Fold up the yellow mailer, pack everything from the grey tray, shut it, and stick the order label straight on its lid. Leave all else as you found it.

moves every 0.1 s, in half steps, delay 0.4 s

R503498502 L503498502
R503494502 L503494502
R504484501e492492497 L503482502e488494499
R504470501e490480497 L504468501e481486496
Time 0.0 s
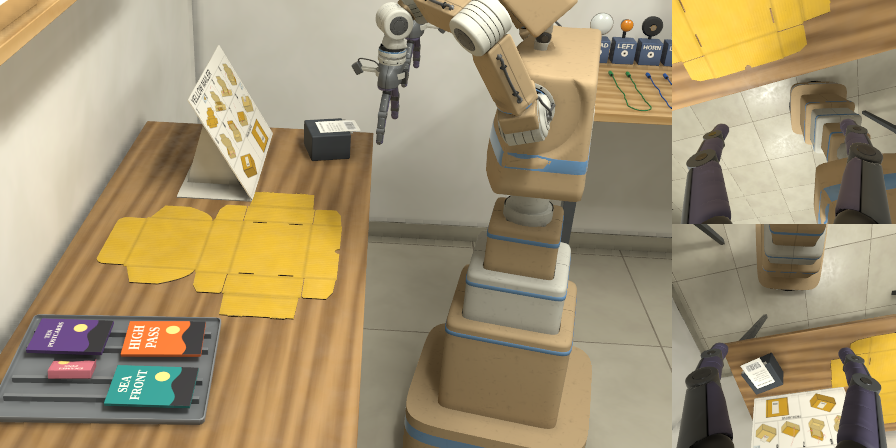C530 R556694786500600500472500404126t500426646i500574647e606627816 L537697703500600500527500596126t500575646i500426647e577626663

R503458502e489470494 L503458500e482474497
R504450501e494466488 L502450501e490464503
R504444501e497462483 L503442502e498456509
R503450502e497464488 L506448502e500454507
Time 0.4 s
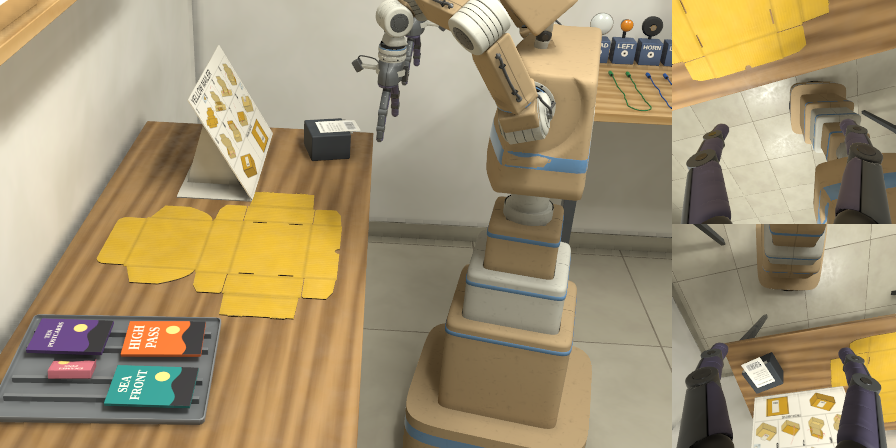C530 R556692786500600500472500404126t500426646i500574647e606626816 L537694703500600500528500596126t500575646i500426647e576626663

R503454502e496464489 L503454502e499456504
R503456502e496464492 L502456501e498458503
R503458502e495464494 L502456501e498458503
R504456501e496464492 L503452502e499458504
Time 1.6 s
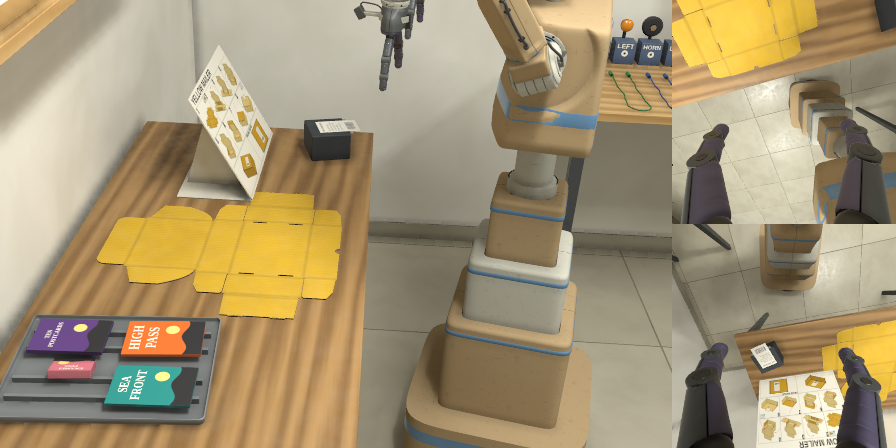C530 R556662786500600500472500404126t500426646i500574647e605599812 L537664703500600500527500596126t500575646i500426647e575597664

hold
hold
hold
L503496502
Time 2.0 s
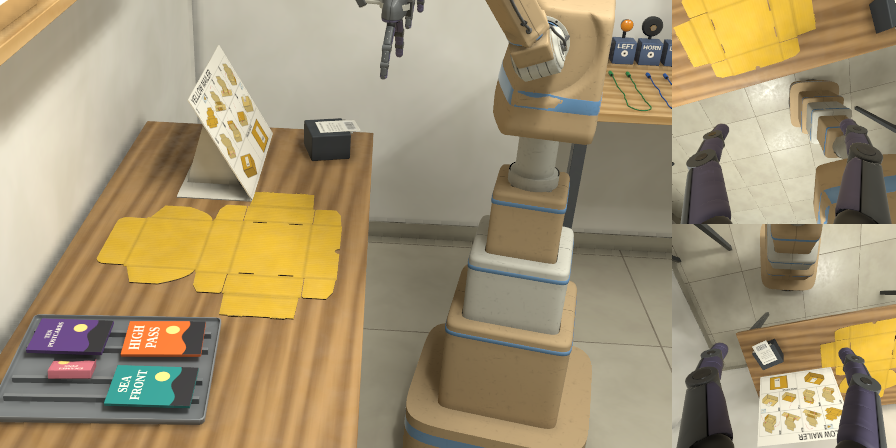C530 R556658786500600500472500404126t500426646i500574647e603594814 L537660703500600500528500596126t500575646i500426647e574592663

B501502502
B505509506
B509519513
B514529519
B518538525
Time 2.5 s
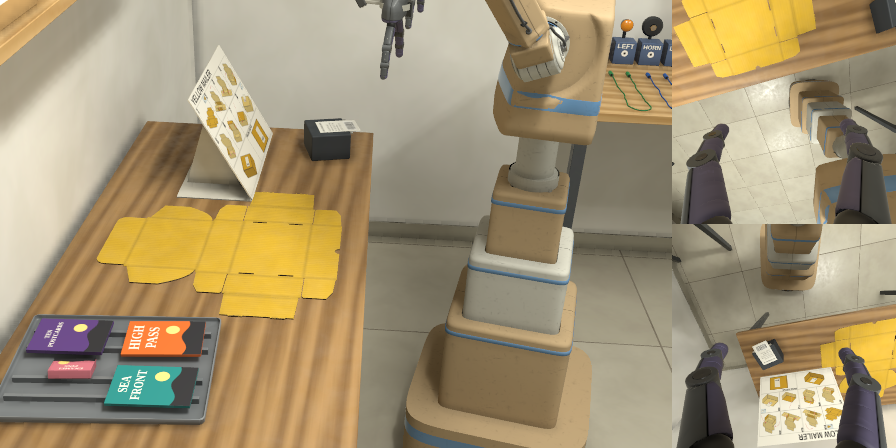C530 R556658786500600500472500404126t500426646i500574647e604594814 L537660703500600500527500596126t500575646i500426647e574592663

B521546531
B524553536
B526557538
B528559540
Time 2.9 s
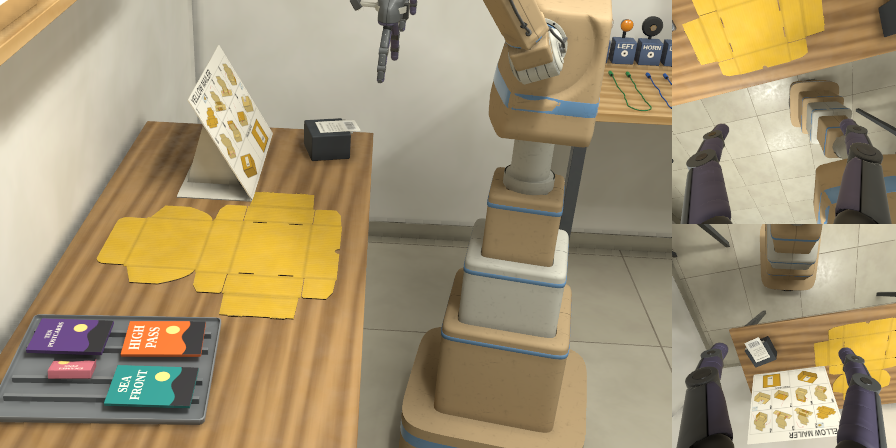C530 R550658777500600500476500403126t500426646i500574647e596594806 L534660694500600500524500597126t500575646i500426647e572592655

B529562542
B527560540
B526557538
B524552535
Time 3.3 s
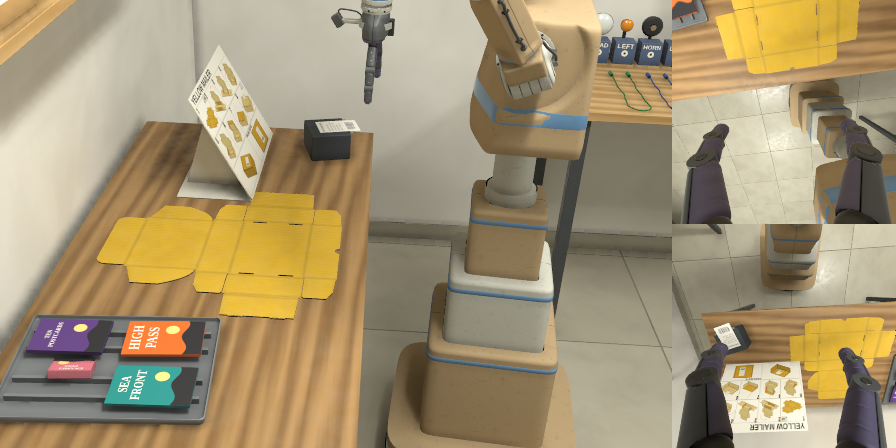C530 R530658745500600500487500401126t500426646i500574647e570594776 L524660660500600500513500599126t500575646i500426647e566592622

B520544530
B517538525
B513528518
B509518512
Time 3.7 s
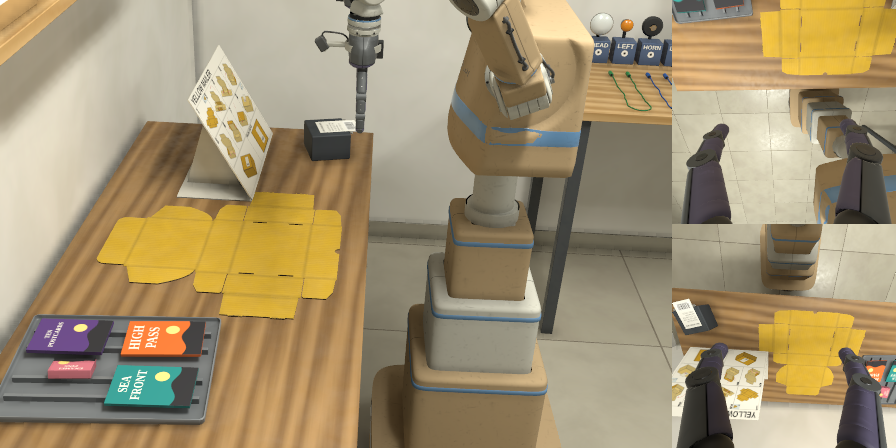C530 R515658714500600501498501400126t500426646i500574647e555594754 L519660630500600500502500600126t500575646i500426647e565592600

hold
hold
hold
hold
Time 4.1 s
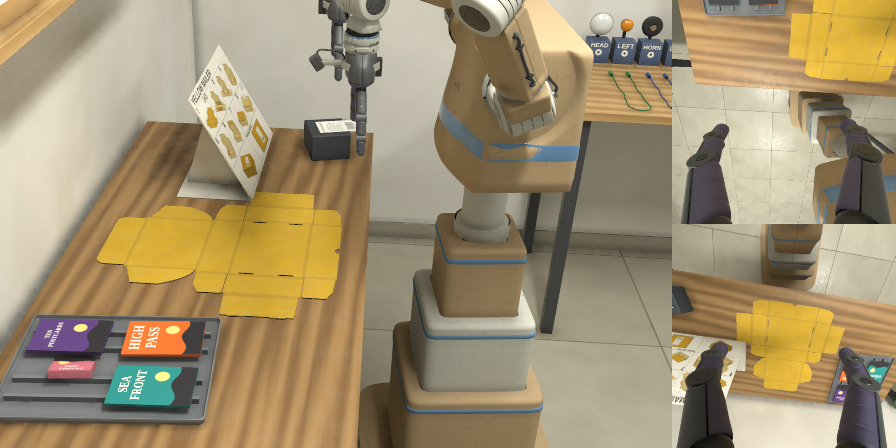C530 R507657691500600501505501400126t500426646i500574647e543593735 L517660607500600500494500600126t500575646i500426647e565591582

hold
hold
R503498502
hold
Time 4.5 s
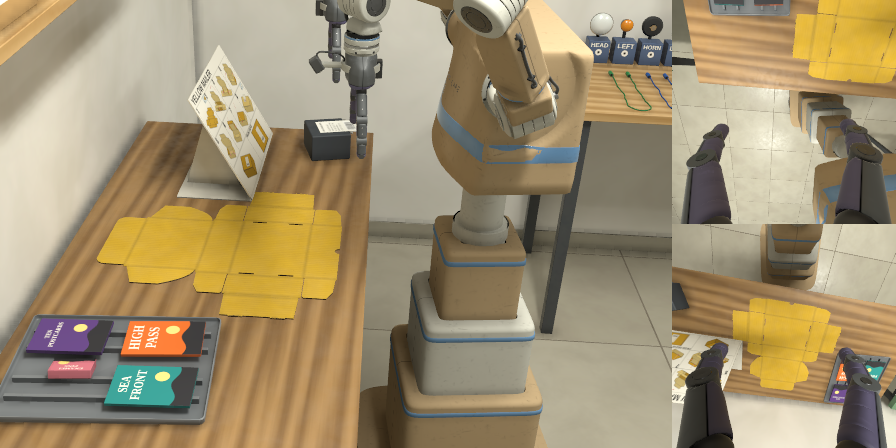C530 R507657690500600500506500400126t500426646i500574647e542593732 L517659606500600500494500600126t500575646i500426647e565591580

hold
hold
R475522507493486502500t500505500i500494500 L480518507508488503500t500495500i500506500e489510494
R444548511488470503500t500512500i500488500 L455538514516474505500t500488500i500512500e476524482
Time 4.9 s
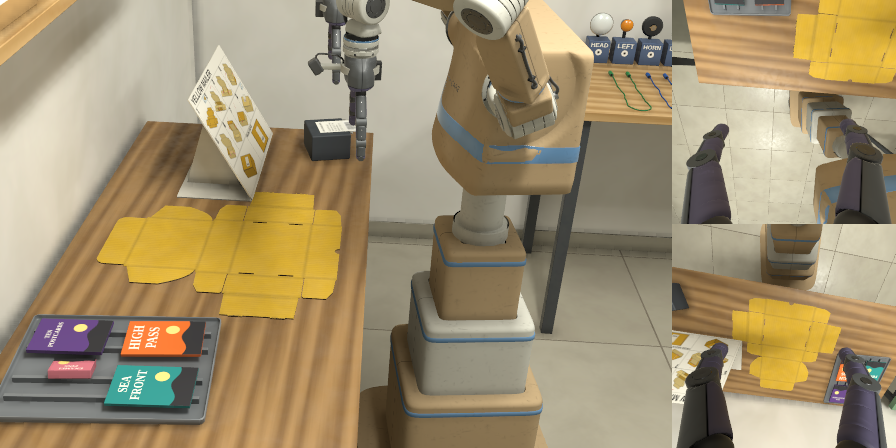C530 R507658689500600500506500400126t500426646i500574647e542594732 L517660605500600500494500600126t500575646i500426647e565592580

R426570513481464506500t500512500i500489500 L439552519524462505500t500488500i500512500e464542468
R420582511474462508500t500510499i500490499 L432558522528454506500t500490500i500511500e458560456
R424590506469464512500t500507500i500489500 L433562520530446507500t500493500i500511500
R428596504465468517500t500505500i500489500e438570584 L435562514532440507500t500495500i500511500
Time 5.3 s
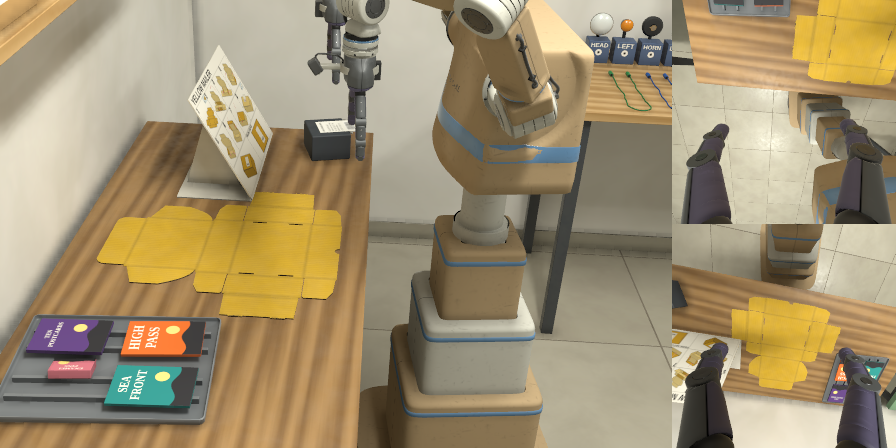C530 R503661690499600497514498401125t500428646i500570647e537596736 L514663606499600504488496599126t500572646i500430647e563594578

R432602507463474520500t500505500i500488500 L437560508533438502500t500495500i500511500
R436606510461482523500t500506500i500489500 L440556503532438501500t500494500i500511500
R437610521460492527500t500507500i500489500 L444556496532436501500t500493500i500511500
R445606531463502530500t500508500i500495500 L448552489531438498500t500492500i500510500
